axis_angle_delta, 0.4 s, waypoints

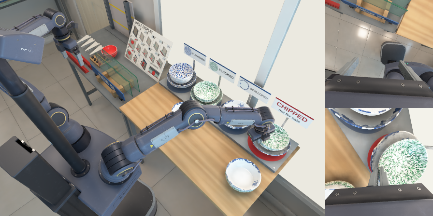R 561 -642 104, 18 -13 -97, 79 -57 23, 5. L 330 306 383, 0 0 -100, 0 -100 0, 110. Base. Camera -150 -604 1084, 50 38 -78, 56 -83 -5

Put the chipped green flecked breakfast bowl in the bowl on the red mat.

right position: 0.2 -0.1 -1.0; rotation: -0.84 -0.50 -0.18 0.7; gripper: 2.0
left position: 0.0 0.0 0.0; rotation: -0.66 -0.75 0.01 0.1
base: 0.0 0.0 0.0
